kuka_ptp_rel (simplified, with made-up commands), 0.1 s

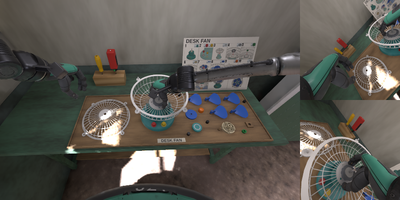R joints 98 37 -119 110 49 -42 65, 466 -40 974, 0 0 -100, 86 51 0, 63, tips 15 8 124, 24 86 125, 6 86 125, -10 40 64, -21 39 57. L joints 61 86 -62 133 64 -61 40, 410 254 1090, 0 0 -100, -98 22 0, 23, tips 15 -28 124, 24 -66 125, 7 -65 126, -10 -40 66, -21 -39 60. Torso joints 372. Base. Head 0 49. Camera 88 0 1426, 64 0 -77, 0 -100 0

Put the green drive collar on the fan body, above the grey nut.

R: PTP_REL {A1 0.64, A2 0.23, A3 0.21, A4 0.39, A5 0.87, A6 -0.31, A7 -0.48}
R: GRIP(62.8)
L: GRIP(22.4)
